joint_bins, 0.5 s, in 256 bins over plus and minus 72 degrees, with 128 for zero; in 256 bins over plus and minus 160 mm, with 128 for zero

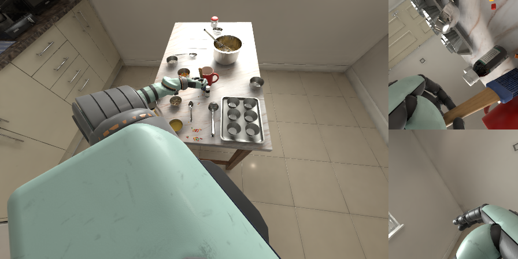R joints 122 51 -76 111 -152 79 -34, 495 54 1396, 50 83 -25, 85 -53 -8, 81, tips 13 -10 103, 18 89 104, 3 90 105. L joints -16 50 5 96 -42 22 -6, 439 487 915, 91 36 -19, -36 93 3, 6, tips 15 -26 90, 15 -50 91, 5 -37 55. Torso joints 306. Head 52 60. Camera 65 54 1415, 25 39 -89, 78 -62 -5

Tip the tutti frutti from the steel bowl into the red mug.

128 128 128 128 128 128 128 255 128 128 128 128 128 128 128 128 128 112 120 129 150 130 103 133 0 128 128 128 128 128 128 128 128 128 128 128 128
